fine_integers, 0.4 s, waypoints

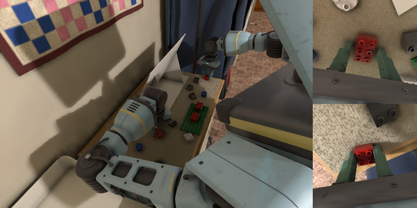R 645 -329 30, 0 1 -100, 97 26 0, 30. L 469 156 36, -1 0 -100, -28 -96 0, 46. Base. Camera 51 396 668, 63 -36 -69, -55 -83 -7
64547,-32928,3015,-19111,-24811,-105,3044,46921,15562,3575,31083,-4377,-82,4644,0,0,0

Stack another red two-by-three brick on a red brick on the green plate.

64546,-32940,2917,-19119,-24821,-109,26,46911,15564,3156,31111,-4371,-22,4644,-1,-20,0
